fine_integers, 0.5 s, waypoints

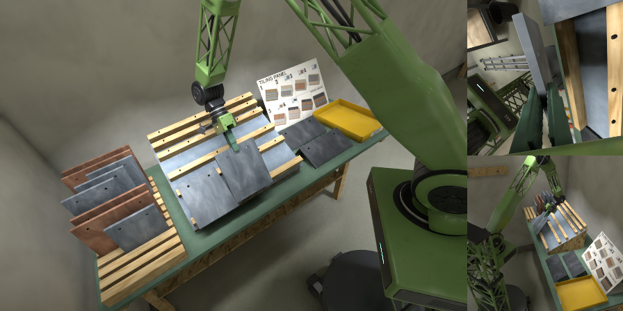R 623 -113 189, -44 40 -81, 60 -54 -59, 8. Camera 379 458 712, 31 -69 -65, -95 -29 -15
62252,-11259,18853,-23231,-10350,3379,848

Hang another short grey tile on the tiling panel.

61647,-12285,18789,-22937,-10226,3469,51
